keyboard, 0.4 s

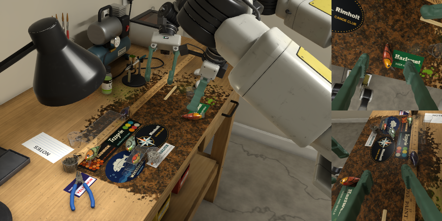R 31 564 1086, -11 58 -81, -99 1 14, 58. L 152 584 1001, -17 97 18, 30 -12 95, 70. Camera 671, 5 54 84, 100 -9 0

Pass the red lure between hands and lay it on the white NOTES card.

L> d11 f2 w11 k2 q7 l4
